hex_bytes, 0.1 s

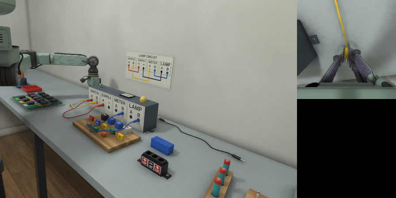R -340 373 1212, 1 100 0, -63 1 77, 10. Base. Camera 392, 2 27 96, 100 -9 0

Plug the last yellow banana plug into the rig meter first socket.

8007FF7D9800800800FFF800800800
